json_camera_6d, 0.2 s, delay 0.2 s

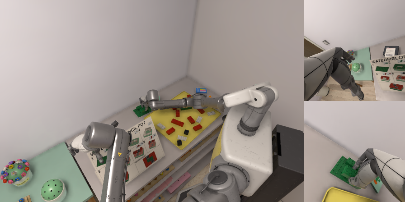R -63 57 1492, 1 73 68, -55 -57 62, 14, tips 15 29 134, 18 70 135, 7 49 67, -11 47 60. L -255 218 762, 1 73 68, 91 27 -31, 104, tips 9 10 133, 25 -112 135, 6 -113 135, -11 -113 131. Base. Camera 1913, -1 -73 -68
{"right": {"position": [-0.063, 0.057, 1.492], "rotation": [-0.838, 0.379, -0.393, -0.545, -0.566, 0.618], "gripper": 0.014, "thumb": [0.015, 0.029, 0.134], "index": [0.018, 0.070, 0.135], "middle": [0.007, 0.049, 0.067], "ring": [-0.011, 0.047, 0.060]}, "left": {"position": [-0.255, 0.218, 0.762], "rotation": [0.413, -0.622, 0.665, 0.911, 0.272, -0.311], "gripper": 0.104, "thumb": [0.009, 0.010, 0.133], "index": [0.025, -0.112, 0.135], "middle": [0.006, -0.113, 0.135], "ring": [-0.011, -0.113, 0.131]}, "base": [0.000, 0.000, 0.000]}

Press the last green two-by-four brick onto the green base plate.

{"right": {"position": [-0.064, 0.067, 1.497], "rotation": [-0.856, 0.364, -0.367, -0.516, -0.572, 0.638], "gripper": 0.000, "thumb": [0.018, 0.054, 0.126], "index": [0.020, 0.047, 0.126], "middle": [0.007, 0.048, 0.068], "ring": [-0.011, 0.047, 0.061]}, "left": {"position": [-0.255, 0.218, 0.762], "rotation": [0.413, -0.623, 0.665, 0.911, 0.271, -0.312], "gripper": 0.104, "thumb": [0.009, 0.010, 0.133], "index": [0.025, -0.112, 0.135], "middle": [0.006, -0.113, 0.135], "ring": [-0.011, -0.113, 0.131]}, "base": [0.000, 0.000, 0.000]}
